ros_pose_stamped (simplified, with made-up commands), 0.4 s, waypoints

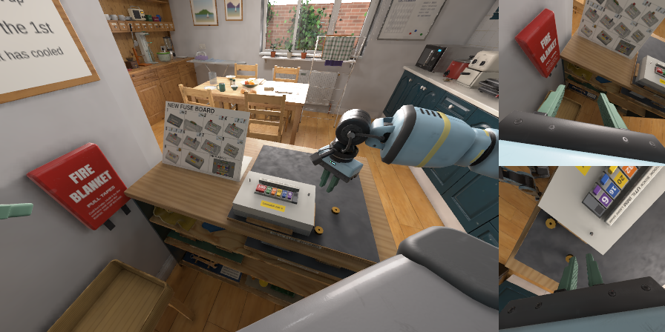R 422 -389 138, 1 0 -100, 97 22 1, 17. L 453 307 300, 61 -28 -74, -42 -91 0, 62. Base. Head -20 40. Camera 156 -29 533, 72 -26 -64, -33 -94 0
right_pose: {position: {x: 0.4222, y: -0.3889, z: 0.1385}, orientation: {x: 0.623, y: 0.782, z: 0.005, w: 0.005}}
right_gripper: {position: 0.0173}
left_pose: {position: {x: 0.4527, y: 0.3067, z: 0.3003}, orientation: {x: 0.912, y: -0.202, z: 0.349, w: 0.077}}
left_gripper: {position: 0.0620}
base: {forward: 0.0000, left: 0.0000, turn_left: 0.000}
head: {pan: -0.341, tilt: 0.697}

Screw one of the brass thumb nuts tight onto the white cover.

right_pose: {position: {x: 0.3837, y: -0.4358, z: 0.1247}, orientation: {x: 0.468, y: 0.884, z: 0.004, w: 0.002}}
left_pose: {position: {x: 0.4527, y: 0.3069, z: 0.3006}, orientation: {x: 0.912, y: -0.201, z: 0.349, w: 0.077}}
base: {forward: -0.0001, left: 0.0001, turn_left: 0.000}
head: {pan: -0.338, tilt: 0.697}
